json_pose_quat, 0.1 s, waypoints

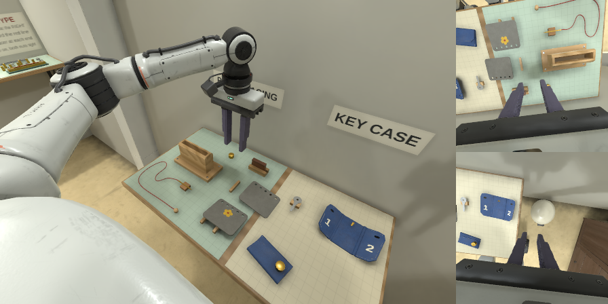R 479 -200 195, -1 -1 -100, 0 -100 1, 26. L 515 311 134, 0 0 -100, 0 100 0, 41. Base. Camera 137 50 509, 59 45 -67, 60 -80 0
{"right": {"position": [0.479, -0.200, 0.195], "rotation": [0.003, 1.000, -0.001, -0.003], "gripper": 0.026}, "left": {"position": [0.515, 0.311, 0.134], "rotation": [0.002, 0.000, 1.000, 0.001], "gripper": 0.041}, "base": [0.000, 0.000, 0.000]}

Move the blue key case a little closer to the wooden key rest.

{"right": {"position": [0.507, -0.136, 0.162], "rotation": [-0.001, 1.000, 0.000, 0.000]}, "left": {"rotation": [-0.002, 0.000, 1.000, -0.006], "gripper": 0.042}, "base": [-0.001, 0.000, 0.000]}
